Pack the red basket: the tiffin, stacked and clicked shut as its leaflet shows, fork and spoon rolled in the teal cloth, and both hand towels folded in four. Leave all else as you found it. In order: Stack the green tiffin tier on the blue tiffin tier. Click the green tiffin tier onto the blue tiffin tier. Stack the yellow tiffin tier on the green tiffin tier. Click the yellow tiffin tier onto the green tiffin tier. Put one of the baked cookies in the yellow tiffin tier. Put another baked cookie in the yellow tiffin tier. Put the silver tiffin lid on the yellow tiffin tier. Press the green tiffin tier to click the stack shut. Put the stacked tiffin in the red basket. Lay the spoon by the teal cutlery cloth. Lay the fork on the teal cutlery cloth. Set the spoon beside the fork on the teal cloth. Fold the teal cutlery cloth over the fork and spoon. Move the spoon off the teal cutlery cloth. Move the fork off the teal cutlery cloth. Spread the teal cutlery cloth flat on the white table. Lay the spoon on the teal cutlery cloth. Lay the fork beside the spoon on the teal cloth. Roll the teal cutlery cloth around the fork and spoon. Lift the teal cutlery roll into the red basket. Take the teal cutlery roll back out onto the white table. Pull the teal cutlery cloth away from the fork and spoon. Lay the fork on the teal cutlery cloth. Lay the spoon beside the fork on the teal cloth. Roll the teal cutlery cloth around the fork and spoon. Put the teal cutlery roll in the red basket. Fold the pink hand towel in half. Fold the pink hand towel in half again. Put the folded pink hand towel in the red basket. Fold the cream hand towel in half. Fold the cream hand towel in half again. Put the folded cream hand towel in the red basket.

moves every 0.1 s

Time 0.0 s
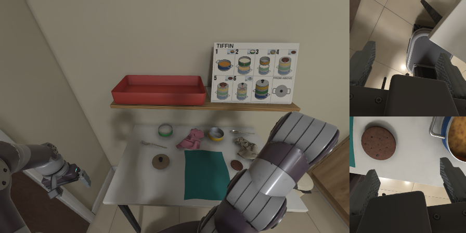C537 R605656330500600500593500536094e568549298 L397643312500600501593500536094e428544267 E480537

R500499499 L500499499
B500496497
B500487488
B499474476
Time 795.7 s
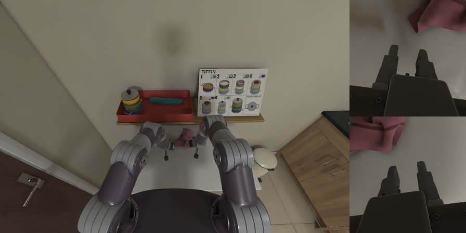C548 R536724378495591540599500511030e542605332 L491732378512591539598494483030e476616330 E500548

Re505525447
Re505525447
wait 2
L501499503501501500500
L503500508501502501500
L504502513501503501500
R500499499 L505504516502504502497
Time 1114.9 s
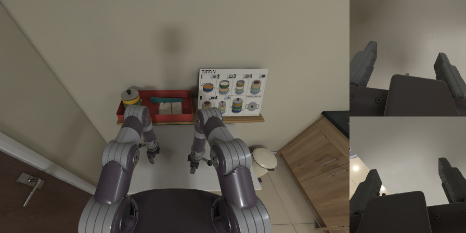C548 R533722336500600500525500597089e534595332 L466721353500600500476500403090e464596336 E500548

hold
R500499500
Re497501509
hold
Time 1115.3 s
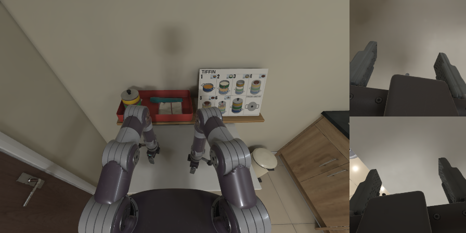C548 R533721336500600501525499597089e534595332 L466720353500600500476500403090e464596336 E500548

Re497501508 L501499500
hold
hold
hold
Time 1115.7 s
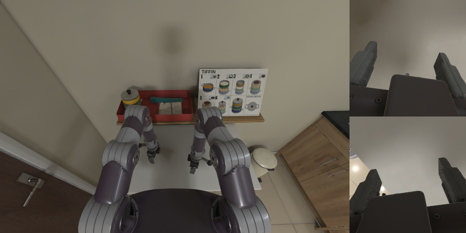C548 R533721336500600501525500597089e534594333 L466720353500600500476500403090e464596336 E500548

hold
hold
hold
hold
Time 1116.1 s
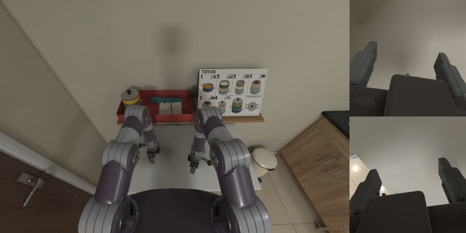C548 R533721336500600501525500597089e534595332 L466720353500600500476500403090e464596336 E500548

hold
hold
hold
hold
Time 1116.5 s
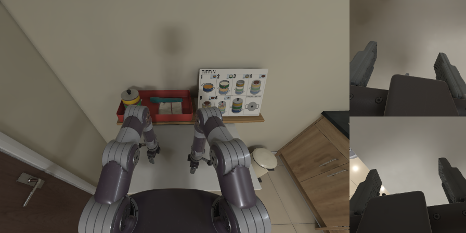C548 R533721336500600501525500597089e534595332 L466720353500600500476500403090e464596336 E500548

done
